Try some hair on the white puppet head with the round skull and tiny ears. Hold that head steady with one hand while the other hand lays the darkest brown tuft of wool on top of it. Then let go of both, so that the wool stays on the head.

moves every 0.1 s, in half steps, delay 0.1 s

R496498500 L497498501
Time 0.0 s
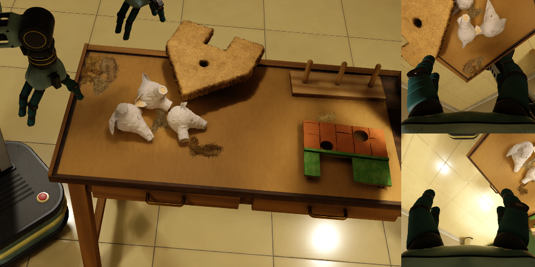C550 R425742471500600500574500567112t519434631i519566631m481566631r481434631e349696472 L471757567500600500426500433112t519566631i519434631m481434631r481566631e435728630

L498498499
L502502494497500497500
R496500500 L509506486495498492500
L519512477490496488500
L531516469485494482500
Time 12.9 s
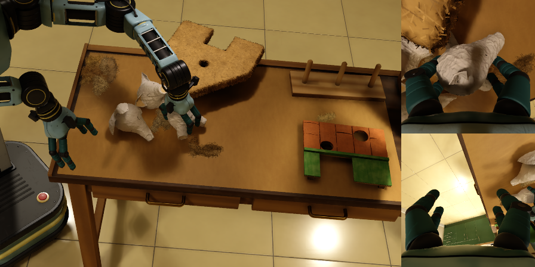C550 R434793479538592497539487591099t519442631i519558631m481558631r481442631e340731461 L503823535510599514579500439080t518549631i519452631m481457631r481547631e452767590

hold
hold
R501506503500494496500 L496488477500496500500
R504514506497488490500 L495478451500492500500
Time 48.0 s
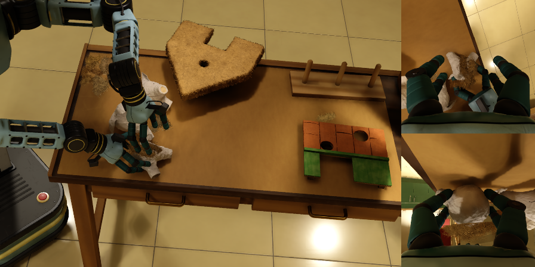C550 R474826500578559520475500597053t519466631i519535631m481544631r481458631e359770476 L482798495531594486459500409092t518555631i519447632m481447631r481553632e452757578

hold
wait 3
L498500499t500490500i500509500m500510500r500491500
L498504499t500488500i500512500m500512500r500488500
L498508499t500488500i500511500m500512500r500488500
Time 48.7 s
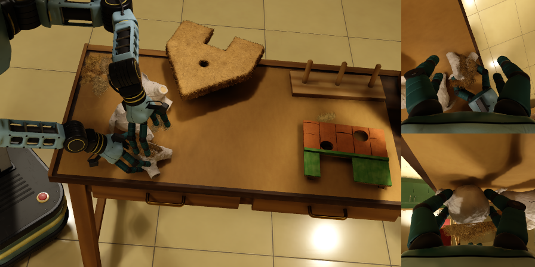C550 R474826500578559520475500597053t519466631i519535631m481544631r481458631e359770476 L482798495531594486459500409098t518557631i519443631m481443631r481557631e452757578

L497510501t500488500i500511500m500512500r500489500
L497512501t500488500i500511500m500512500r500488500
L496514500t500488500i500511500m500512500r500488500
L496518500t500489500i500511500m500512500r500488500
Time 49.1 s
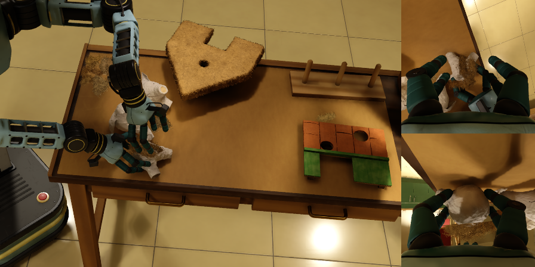C550 R474826500578559520475500597053t519466631i519535631m481544631r481458631e359770476 L482799495531594486459500409068t518541631i519456631m481458631r481543631e452757578

L496520500t500495500i500510500m500505500r500495500
L497520501t500496500i500505500m500505500r500495500
L497518501t500499500i500501500m500501500r500499500
L497518501t500494499i500506499m500508499r500492499
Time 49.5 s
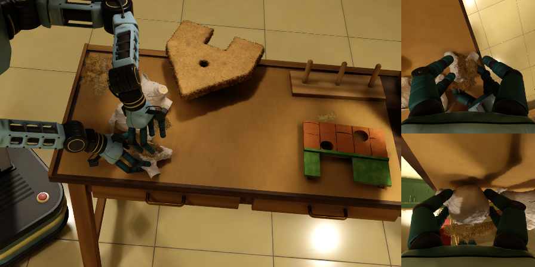C550 R474826500578559520475500597053t519466631i519535631m481544631r481458631e359770476 L482803495531594486459500409048t518532631i519468631m481467631r481534631e453759578

L497518501t500499500i500502500m500502500r500497500
L497518501t500496499i500508499m500507499r500493499
L497516501t500502500i500499500m500498500r500501500
L497516501i500499500m500498500
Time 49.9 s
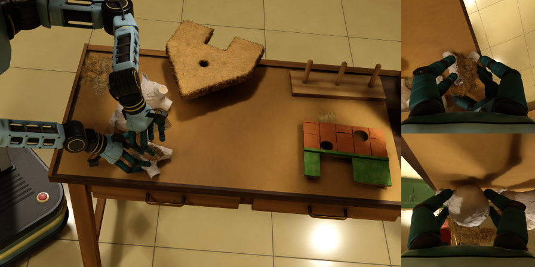C550 R474826500578559520475500597053t519466631i519535631m481544631r481458631e359770476 L482806495531594486459500409041t518528631i519471631m481472631r481529631e453760578

L497514501
L497514501
L497510501
L497508501
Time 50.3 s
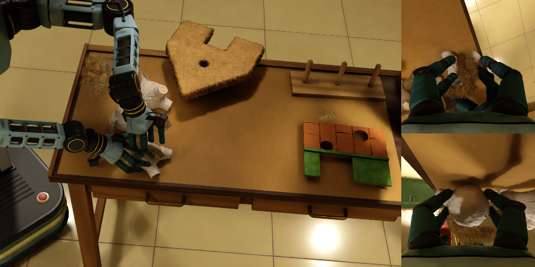C550 R474826500578559520475500597053t519466631i519535631m481544631r481458631e359770476 L482809495531594486459500409043t518530631i519470631m481470631r481530631e453761579

hold
hold
L498500499
hold
hold
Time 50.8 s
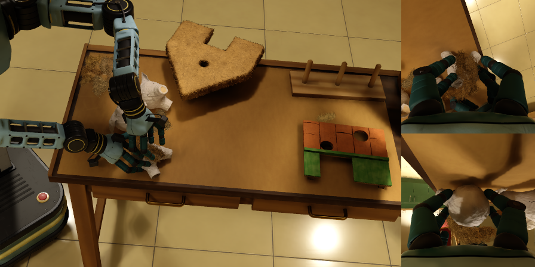C550 R474826500578559520475500597053t519466631i519535631m481544631r481458631e359770476 L482810495531594486459500409043t518530631i519470631m481470631r481530631e453761579

hold
L496480500t500506500i500493500m500494500r500506500
L496462500t500513500i500487500m500487500r500513500
L497446501
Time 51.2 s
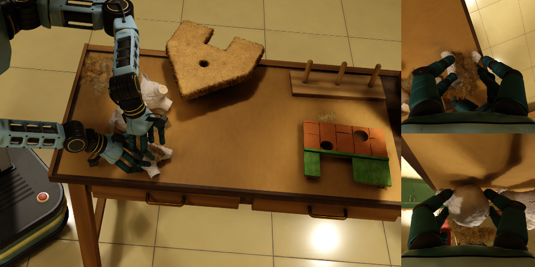C550 R474826500578559520475500597053t519466631i519535631m481544631r481458631e359770476 L482809495531594486459500409049t518533631i519468631m481468631r481532631e453761579

L497444501
L498446499i500496500m500496500
L498456499
L498470499
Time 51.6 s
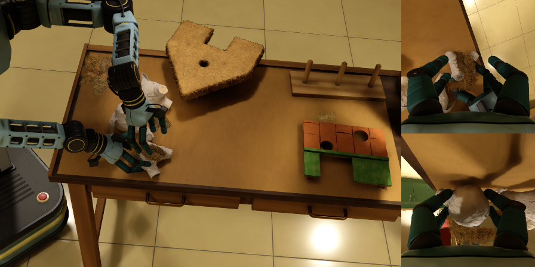C550 R474826500578559520475500597053t519466631i519535631m481544631r481458631e359770476 L482800495531594486459500409069t518543631i519458631m481458631r481542631e453758578

hold
hold
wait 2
Lt500511500i500488500m500488500r500512500
Lt500516500i500484500m500484500r500517500
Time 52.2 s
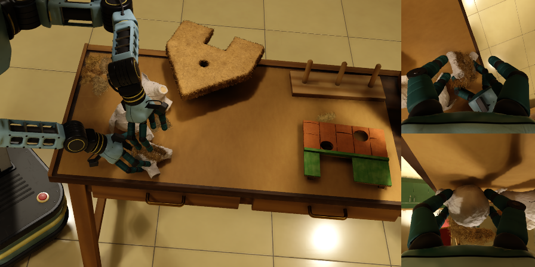C550 R474826500578559520475500597053t519466631i519535631m481544631r481458631e359770476 L482798495531594486459500409069t518543631i519457631m481457631r481543631e452757578

Lt500514500
Lr500508500
hold
hold
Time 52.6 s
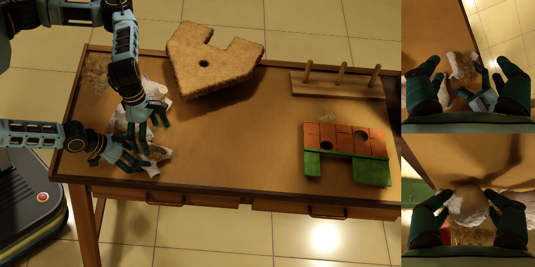C550 R474826500578559520475500597053t519466631i519535631m481544631r481458631e359770476 L482798495531594486459500409100t518559631i519442631m481442631r481558631e452757578

Lm500499500
hold
hold
hold
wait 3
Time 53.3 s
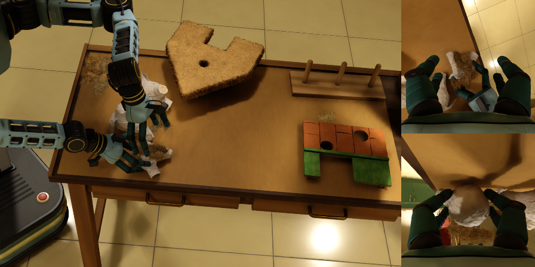C550 R474826500578559520475500597053t519466631i519535631m481544631r481458631e359770476 L482798495531594486459500409101t518559631i519442631m481441631r481559631e452757578

hold
hold
hold
hold
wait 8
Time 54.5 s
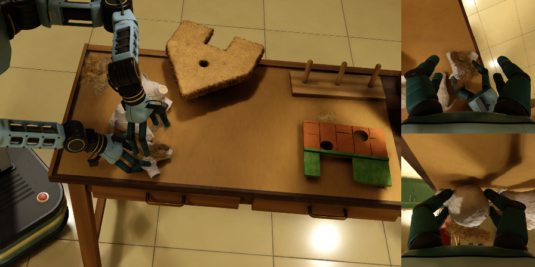C550 R474826500578559520475500597053t519466631i519535631m481544631r481458631e359770476 L482798495531594486459500409101t518559631i519442631m481441631r481559631e452757578

hold
hold
hold
hold
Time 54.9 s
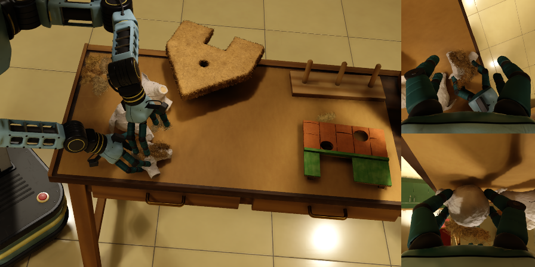C550 R474826500578559520475500597053t519466631i519535631m481544631r481458631e359770476 L482798495531594486459500409101t518559631i519442631m481441631r481559631e452757578

hold
L503502503503486503500t500496500i500503500m500504500r500497500
L508506507508472507500t500488500i500511500m500512500r500489500
L513514511509462510500t500488500i500511500m500512500r500489500
L516520514511460511500t500488500i500511500m500512500r500489500
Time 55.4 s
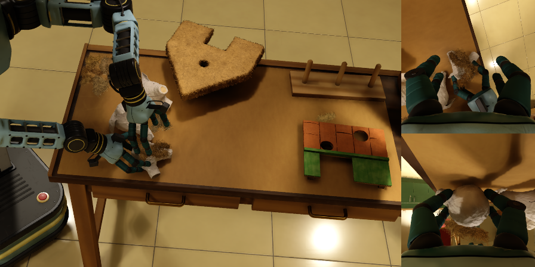C550 R474826500578559520475501597053t519466631i519535631m481544631r481458631e359770476 L483798496530595489465501406093t518554631i519445631m481445631r481556631e452757576

L520526516511460511500t500488500i500511500m500512500r500489500
L520528516511460511500t500488500i500511500m500512500r500489500
L520532516509460510500t500494500i500511500m500511500r500489500
L520534516509460510500t500495500i500504500m500505500r500491500
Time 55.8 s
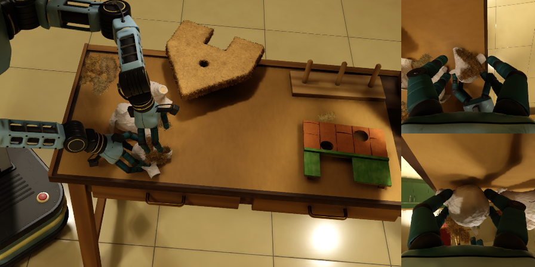C550 R474826500578559520475500597053t519466631i519535631m481544631r481458631e359770476 L486802498524597502488505401064t518539631i519458631m481459631r481542631e451758570

L520536516508460512500t500497500i500505500m500505500r500495500
L520538516510460512500t500498500
L515538512511460511500t500492499i500514498m500513498r500488498
L508536507511460511500t500497499i500504499m500504499r500495499
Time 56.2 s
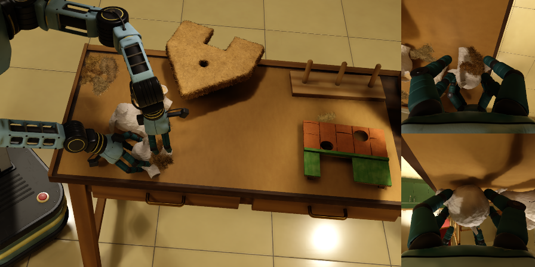C550 R474826500578559520475500597053t519466631i519535631m481544631r481458631e359770476 L490809501515598513511511401053t518534631i519465632m481466631r481535631e450760565

L505532504511460511500t500501500i500499500m500499500r500501500
L503524503509462510500i500496501r500505501
L501514503507474505500
Li500499500
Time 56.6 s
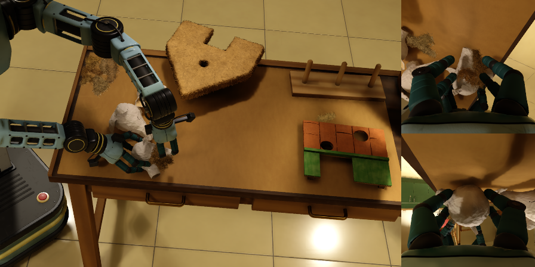C550 R474826500578559520475500597053t519466631i519535631m481544631r481458631e359770476 L491815502504598521533519408048t518532631i519468631m481469631r481532631e447762555

hold
Lm500499500
hold
hold
hold
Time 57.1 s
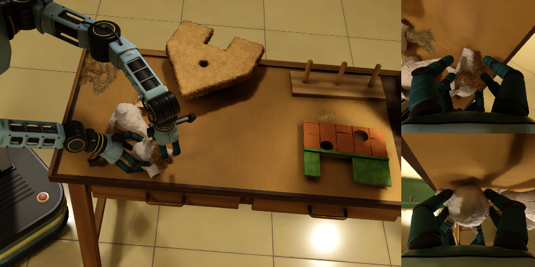C550 R474826500578559520475500597053t519466631i519535631m481544631r481458631e359770476 L491816503502597523539521410050t518533631i519467631m481467631r481533632e445763553

L497492501497508501500t500495500i500505500m500505500r500495500
L498486499493514502500
L500478500489524502500t500498500i500501500m500501500r500499499
L502474501486532503500t500494499i500509498m500509498r500490498
L503472499483538504500t500499500i500501500m500501500r500498500
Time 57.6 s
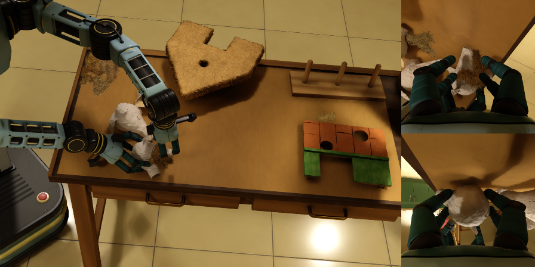C550 R474826500578559520475500597053t519466631i519535631m481544631r481458631e359770476 L491814502503598521534519408043t518529631i519471631m481471631r481530632e447762555

L501474498483542504500t500495500i500508499m500508499r500491499
L501482498482542504500t500501501i500498501m500498501r500502501
L499492497482542504500r500503500
L499498497482542504500t500502500
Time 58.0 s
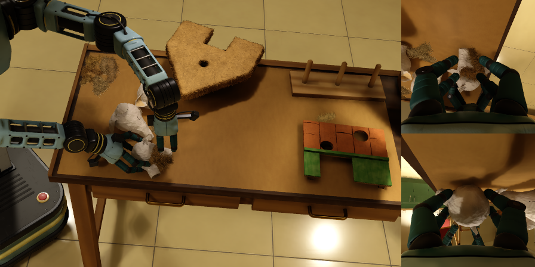C550 R474826500578559520475500597053t519466631i519535631m481544631r481458631e359770476 L492810502504599509508509401034t518526631i519476631m481476630r481524631e449761562

L497500497482542504500
L497500497482542504500
L496500499482542504500
L497500497482542504500
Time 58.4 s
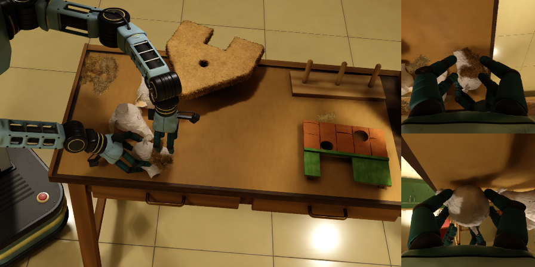C550 R474826500578559520475500597053t519466631i519535631m481544631r481458631e359770476 L492810501503600497483498401039t518528631i519473631m481473631r481528631e451762568

L497500497482542504500
L497498497482542504500
L496500499482542504500
L494500498482542504500
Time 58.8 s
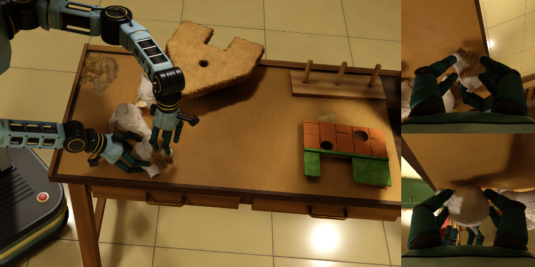C550 R474826500578559520475500597053t519466631i519535631m481544631r481458631e359770476 L492810500498599486459487410039t518528631i519473631m481472631r481528631e452763572

L494500498482542504500
L495498496482542504500
L494498498482542504500
L496498499482542504500
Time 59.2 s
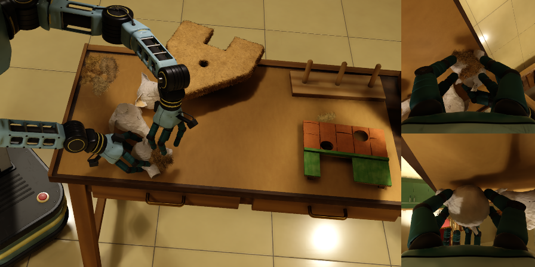C550 R474826500578559520475500597053t519466631i519535631m481544631r481458631e359770476 L492810499492597478441478423039t518528631i519473631m481472631r481528631e452765574

L494498498482542504500
L494500498483542504500
L494500498483542504500
L494498500482542504500
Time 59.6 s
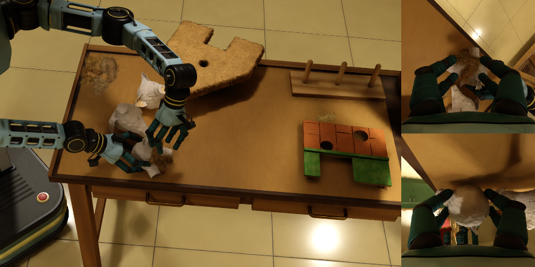C550 R474826500578559520475500597053t519466631i519535631m481544631r481458631e359770476 L491810498482594470422468446039t518528631i519473631m481472631r481528631e452766574

L494498500482540504500
L494498500484536503500
L494500500486532503500
L494498498490524503500
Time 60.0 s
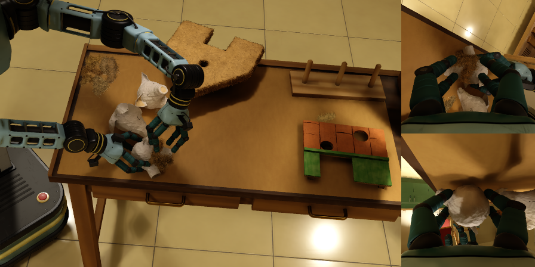C550 R474826500578559520475500597053t519466631i519535631m481544631r481458631e359770476 L490810498472590465413461470039t518528631i519473631m481472631r481528631e452767572

L496498500493516502500
hold
L497498501498504499500
hold
